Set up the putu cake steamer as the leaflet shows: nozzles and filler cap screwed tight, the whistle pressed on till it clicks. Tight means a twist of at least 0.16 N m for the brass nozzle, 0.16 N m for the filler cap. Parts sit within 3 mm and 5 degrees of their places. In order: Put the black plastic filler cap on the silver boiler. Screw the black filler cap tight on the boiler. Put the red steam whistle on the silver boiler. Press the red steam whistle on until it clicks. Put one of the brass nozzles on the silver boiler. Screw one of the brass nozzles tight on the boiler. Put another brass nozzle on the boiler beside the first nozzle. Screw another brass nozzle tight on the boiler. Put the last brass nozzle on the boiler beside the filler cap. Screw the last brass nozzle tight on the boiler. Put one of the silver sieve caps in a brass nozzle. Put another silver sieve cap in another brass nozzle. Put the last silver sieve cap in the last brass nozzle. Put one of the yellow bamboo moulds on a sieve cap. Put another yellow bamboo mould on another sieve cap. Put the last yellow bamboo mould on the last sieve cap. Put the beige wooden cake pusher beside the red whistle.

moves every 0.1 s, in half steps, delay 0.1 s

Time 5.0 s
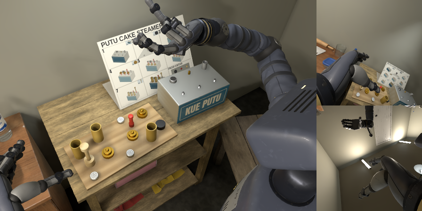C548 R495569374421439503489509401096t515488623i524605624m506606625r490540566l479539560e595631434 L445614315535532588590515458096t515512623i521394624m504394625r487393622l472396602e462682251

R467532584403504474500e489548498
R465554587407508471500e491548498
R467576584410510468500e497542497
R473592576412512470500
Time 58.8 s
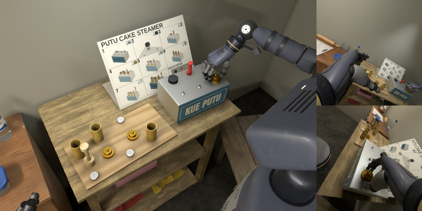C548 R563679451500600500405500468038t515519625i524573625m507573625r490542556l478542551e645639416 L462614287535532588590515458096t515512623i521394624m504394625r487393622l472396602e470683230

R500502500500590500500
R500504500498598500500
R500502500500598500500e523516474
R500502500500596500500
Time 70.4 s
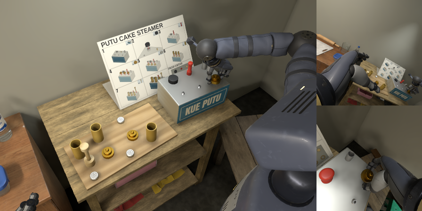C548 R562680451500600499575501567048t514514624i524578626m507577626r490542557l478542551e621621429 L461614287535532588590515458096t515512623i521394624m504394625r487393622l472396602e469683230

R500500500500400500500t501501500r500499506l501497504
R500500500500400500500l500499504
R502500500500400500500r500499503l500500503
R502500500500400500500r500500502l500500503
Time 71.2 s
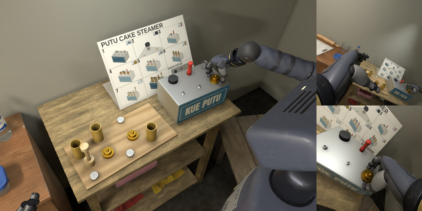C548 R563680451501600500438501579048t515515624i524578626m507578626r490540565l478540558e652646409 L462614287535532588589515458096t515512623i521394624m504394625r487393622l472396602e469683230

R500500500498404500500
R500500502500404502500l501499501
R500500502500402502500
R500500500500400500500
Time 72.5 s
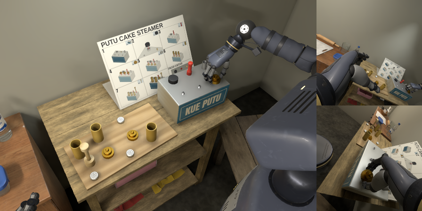C548 R563680451500600500409500458039t515519624i524572626m506573625r491541564l479539558e644638417 L462614287535532588590515458096t515512623i521394624m504394625r487393622l472396602e469683230

R502498500500540500500m500492498r499500497e521530478
R500498500500566500500l500500498
R500500500500588500500t503516497i498490498r500500497l500500498
R502500500500596500500
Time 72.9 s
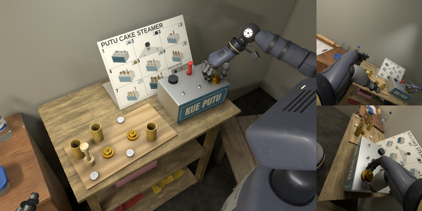C548 R563680451501600500401501486038t514519624i525572625m507573625r490540561l479539555e649643412 L462614287535532588590515458096t515512623i521394624m504394625r487393622l472396602e470683230

R502500500500596500500r500501497l500501498e524516472
R500500500502596500500
R500500498502596500500e502500500
R500500498500596500500r500501498l500501499
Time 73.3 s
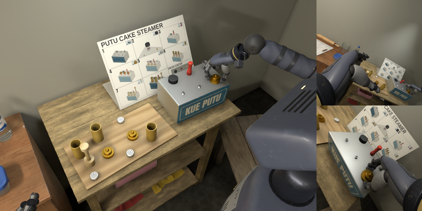C548 R563680451501600500417501555038t515519624i525573625m506573625r490541558l478540553e654646406 L462614287535532588590515458096t515512623i521394624m504394625r487393622l472396602e470683230

R500500500500598500500
R500500498500600500500
R500500498500602500500r500502499l500501499
R500500498500600500500
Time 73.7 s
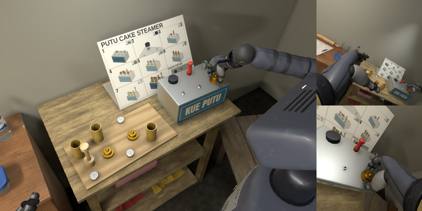C548 R563680451500600500476500597038t515520624i525573625m506573625r490541556l478541552e648640413 L462614287535532588590515458096t515512623i521394624m504394625r487393622l472396602e470683231

R500500498500600498500
R500500498498600499500
R500498500498600499500e413452540
R500498500498602499500
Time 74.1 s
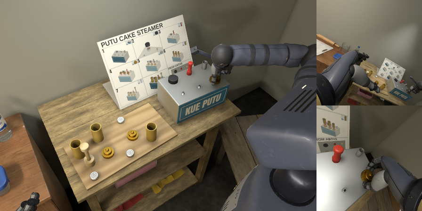C548 R563680451499600500549501587038t515520624i525573625m506573625r490543556l478542551e631629425 L462614287535532588590515458096t515512623i521394624m504394625r487393622l472396602e470683231

R500500498500602498500t503516497e423456523
R500498498500576498500t502508499i499496499m500496499e443458512
R500498498498538499500t500499500i500501500m500501500
Rt500498500i500502500m500502500
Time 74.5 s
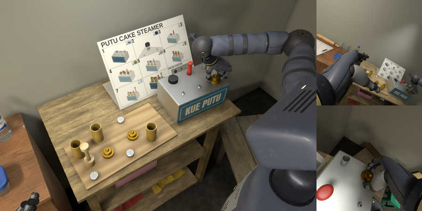C548 R563680451500600501593500535039t515519624i525573625m506573625r490543556l478542551e616620430 L462614287535532588590515458096t515512623i521394624m504394625r487393622l472396602e470683230

R500498500498504500500t500497500i500502500m500503500
R500500500500488500500t500497500i500503500m500503500
R500500500500464500500
R500500500500438500500t500499500i500502500r500499502l500499501
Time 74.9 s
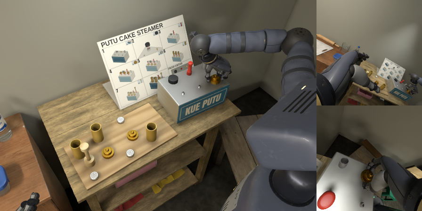C548 R563680451500600500594500534045t515516624i525576625m506576625r490543556l478542551e616620430 L462614287535532588590515458096t515512623i521394624m504394625r487393622l472396602e469683230

R502500500500416500500i499501500r500497503l501497503
R501500498500404500500r500498506l500499504
R500500498500400500500r500499504l501499503
R500500500500400500500r500500503l501499506
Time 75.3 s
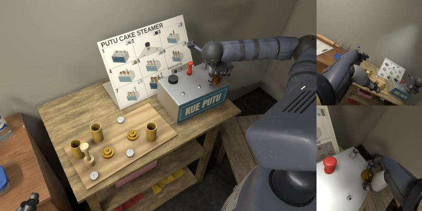C548 R563680451500600499559501581047t514515624i524578625m506578625r490541559l478540553e628626426 L462614287535532588590515458096t515512623i521394624m504394625r487393622l472396602e469683230

R500500500500400500500r500500502
R500500500500402500500r500500502
R502500500500402500500r500500502
R502500500500402502500r500500502e554556442
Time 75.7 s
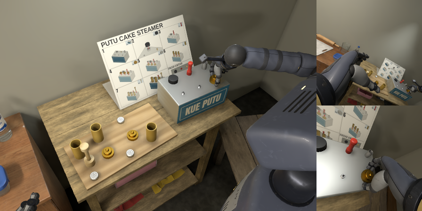C548 R562680451501600499488501599047t514515624i524578625m506578625r490541563l479539559e646639416 L462614287535532588589515458096t515512623i521394624m504394625r487393622l472396602e469683230

R502500500500402502500r500500502
R500502500498404500500r500500502
R500502500498406500500
R499500502499406502500
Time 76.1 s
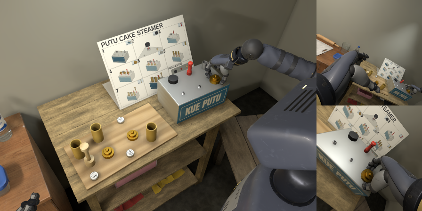C548 R563680451501600500424501565047t514515624i524578625m506578625r490540565l479539559e654647406 L462614287535532588590516458096t515512623i521394624m504394625r487393622l472396602e470683231

R500500502500404502500
R500500500500404500500
R500500500500402500500e457468545
R498498500500414500500t501505500i500495500m500495500
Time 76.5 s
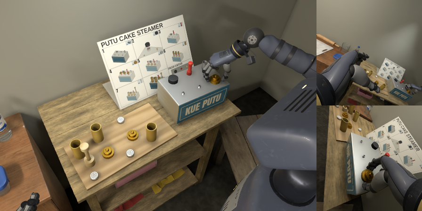C548 R563680451501600500400501498047t514515624i524578625m506578625r490540566l479539559e651643411 L462614287535532588590515458096t515512623i521394624m504394625r487393622l472396602e470683231

R498498500500450502500
R500500498500482500500t500505500i500495500m500495500
R501500498500496500500t500499500
R502500500500506500500t500506499i499497499m500497499
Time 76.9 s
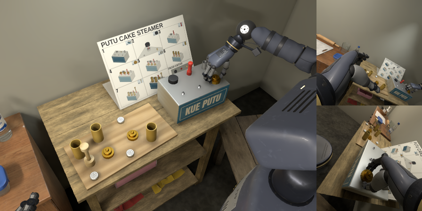C548 R562680451500600500409500458041t515518624i524574626m506574626r490540566l479539559e644638417 L462614287535532588590515458096t515512623i521394624m504394625r487393622l472396602e469683230

R502500500500528500500t501513498i499495499m500494498r500500497l500501498
R502500500500556500500t502519496i499492498m500491497l501500497
R502500500500580500500t502517497l501500497e540538460
R500500500500592500500t502517496i499491498m499490497r500500497l501500497
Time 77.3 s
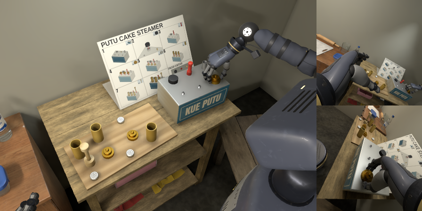C548 R563680451500600500402500478039t515519624i524573625m507573625r490541564l479539558e648641413 L461614287535532588590515458096t515512623i521394624m504394625r487393622l472396602e470683230

R500500500500596500500t502516497e529524466
R500500500500596500500t502517497r500500497l500500498
R500500500500596500500r499500497l500500498
R500500500500596500500e490492511
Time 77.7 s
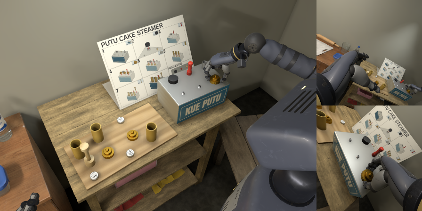C548 R563680451500600500412501547038t515520624i524573625m506573625r491540561l479539555e654646406 L462614287535532588590515458096t515512623i521394624m504394625r487393622l472396602e470683230

R500500498500598500500r500501497l500501498
R500500500500600500500
R500500500500600498500
R500500498500600498500r499501499l500501499
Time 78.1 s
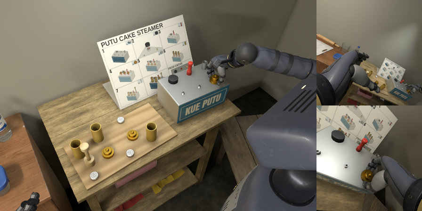C548 R563680451500600499467501594038t515520624i524573625m506573625r490541557l479540552e650642411 L462614287535532588590515458096t515512623i521394624m504394625r487393622l472396602e470683230

R500500498500600500500
R500500500500600500500
R500500500500602498500t502517497r500501499l500501499e412452546
R500500498500602498500
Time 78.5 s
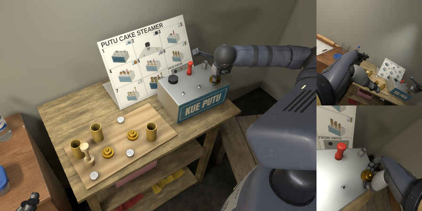C548 R563680452499600500541501591038t515520624i524573625m506573625r490542557l478541552e634631424 L462614287535532588590515458096t515512623i521394624m504394625r487393622l472396602e470683230

R500500498500600498500e422456525
R500500498500590500500t501512498i499494499m500493498e436454516
R500498500500556500500t500503500i500498500m500498500
R500500500500522500500t500499500i500501500m500501500
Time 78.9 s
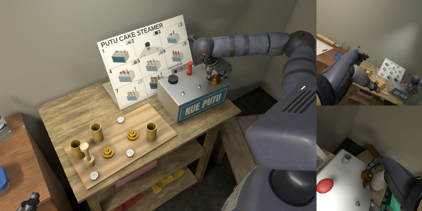C548 R563680451500600500592500540038t515520624i524573625m506573625r490542556l478542551e617621430 L462614287535532588590515458096t515512623i521394624m504394625r487393622l472396602e469683230

Rt500498500i500502500m500502500
Rt500497500i500503500m500503500
R500500500498500500500i500503500
hold
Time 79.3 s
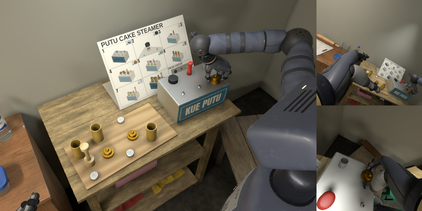C548 R563680451500600500595500531043t515517624i524575625m506576626r490542556l478542551e615620430 L462614287535532588590515458096t515512623i521394624m504394625r487393622l472396602e470683231

R500500500m500501500r500499504l500500503
R500500500500496500500l500499503
R500500500500476500500r500498507l501498506
R500500500500452500500r500500504l501499503
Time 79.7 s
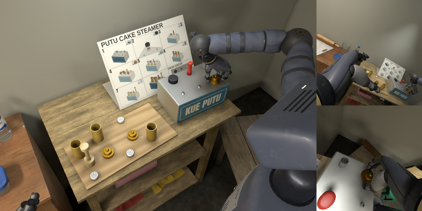C548 R563680451500600499595500532047t514516625i524577625m506577626r490542559l478541553e615620430 L462614287535532588590515458096t515512623i521394624m504394625r487393622l472396602e470683231

R500500500500426500500r500500504e548512486
R502498500500408502500m501500500r500500502l500500502
R501498498500402502500r500499503
R500500498500402500500r500500502
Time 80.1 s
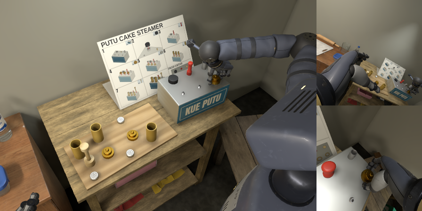C548 R563680451500600499566501575047t514516625i524577625m506578626r490541564l479540556e626624427 L461614287535532588590515458096t515512623i521394624m504394625r487393622l472396602e470683230

R500500500502402500500r500500502l500500501
R500500500502400500500
R502500500500400500500
R502502500500400500500l501499501
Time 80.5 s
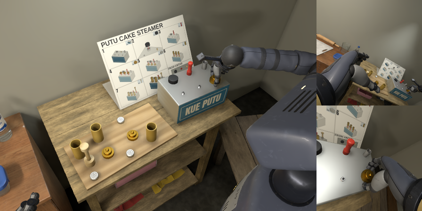C548 R562680451500600500497500600047t514516625i524577625m507578626r490541566l478540558e644638417 L462614287535532588589515458096t515512623i521394624m504394625r487393622l472396602e469683230

R502502500500402500500
R500500500498404500500
R500500502498406500500
R500500502499406502500
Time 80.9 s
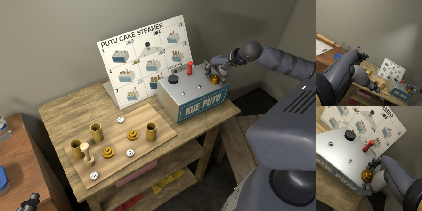C548 R563680451501600500430501571047t514516625i524577625m507578626r490540566l479539559e654646407 L462614287535532588590516458096t515512623i521394624m504394625r487393622l472396602e469683230

R500500500499406502500
R500500500500404502500e474484529
R500500500500402500500
R498500500500404500500t501503500i499498500m500497500
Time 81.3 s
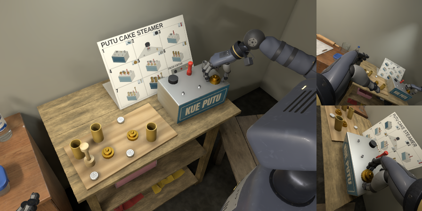C548 R563680451501600500400501507047t514516625i524577625m507578626r490540566l479539559e652644409 L462614287535532588590515458096t515512623i521394624m504394625r487393622l472396602e470683230

R498500500500432500500t501506500i499495500m500494500
R500498500500468502500
Rt500500499i500495500m500494500
Rt499503499i500499500m500498499
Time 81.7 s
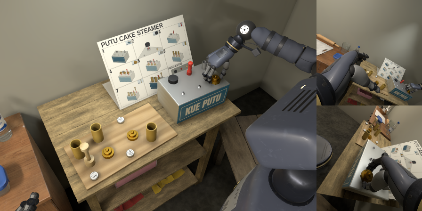C548 R563680451500600500409500458041t516518625i523574625m507574626r490540566l479539559e645638416 L461614287535532588590515458096t515512623i521394624m504394625r487393622l472396602e470683230

Rt500509498i500497499m499495498r500500498l500500499
Rt501517497i499494499m499492497r500500497l500500497
Rt501521496i499492498m500490497
R500500500500518500500t502528493i499487497m500486495r500500497l501500497
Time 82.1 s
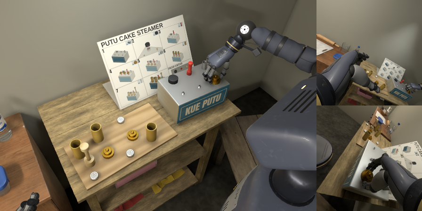C548 R563680451500600500409500458039t516519624i523573625m506573625r490540564l479539557e645638416 L462614287535532588590515458096t515512623i521394624m504394625r487393622l472396602e470683230

R500500500500542500500r500500497l501501498
R500500500500568500500t502529492i499487497m499485495l501501498e531538468
R500500500500588498500i498487497r500500497l500500498
R500500500500596500500l500500498
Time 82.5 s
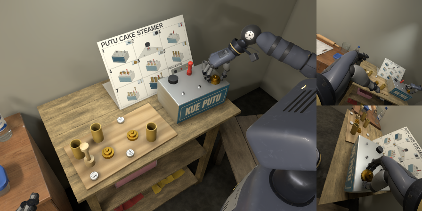C548 R563680451501600500400501495038t515520624i524572625m506573625r490540561l479540555e649642412 L462614287535532588590515458096t515512623i521394624m504394625r487393622l472396602e470683230

R500500500500594500500r500500497l500500498e526516471
R500500500500592500500
R500500500500594500500
R500500500500594500500t503528492r500501498l500501499e486486518
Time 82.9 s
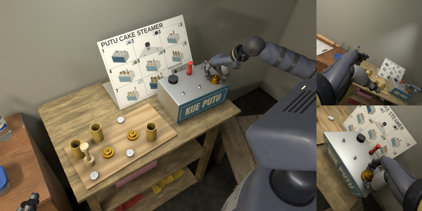C548 R563680451501600500421501562037t515520624i524572625m506573625r490540558l479540553e654646406 L462614287535532588590515458096t515512623i521394624m504394625r487393622l472396602e470683230

R500500500500596500500
R500500500500600500500
R500500500500604500500m500484495r499501499l500501499
R500500500500606498500
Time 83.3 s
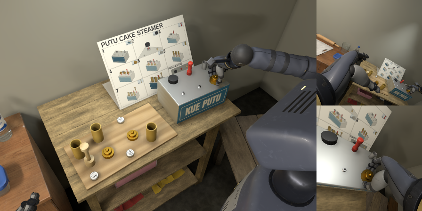C548 R563680451500600499484500599037t515520624i524573625m506573625r490541557l479541552e649640413 L462614287535532588590515458096t515512623i521394624m504394625r487393622l472396602e469683230

R500500500500608498500
R500500500500608498500i498486497r500502499e404446552
R500500500500608498500
R502500500500600498500e423458529
